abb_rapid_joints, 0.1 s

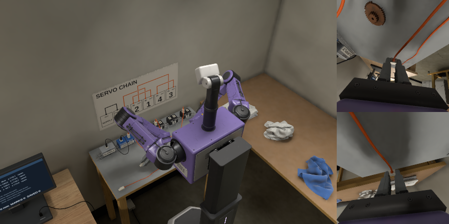R joints 104 38 35 127 31 107 -29, 342 -308 47, 8 -65 -75, 99 0 10, 16. L joints 110 13 38 124 53 97 -11, 341 213 64, 14 64 -76, -98 0 -17, 16. Torso joints 791. Base. Camera -698 775 1550, 60 -43 -67, -58 -81 0
T_ROB_R: MoveAbsJ [103.9,37.8,35.1,127.0,31.0,106.9,-28.6], vmax, fine, tool0;
T_ROB_R: g_MoveTo 15.8;
T_ROB_L: MoveAbsJ [109.6,13.0,38.0,124.3,52.7,97.4,-10.9], vmax, fine, tool0;
T_ROB_L: g_MoveTo 15.9;
Set_torso [790.6];
Set_base [0.0,0.0,0.0];

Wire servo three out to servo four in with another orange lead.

T_ROB_R: MoveAbsJ [109.7,46.8,34.3,132.8,27.1,101.6,-27.5], vmax, fine, tool0;
T_ROB_R: g_MoveTo 0.0;
T_ROB_L: MoveAbsJ [114.5,16.0,41.4,130.7,46.7,95.4,-3.0], vmax, fine, tool0;
T_ROB_L: g_MoveTo 0.0;
Set_base [-0.1,0.0,0.0];
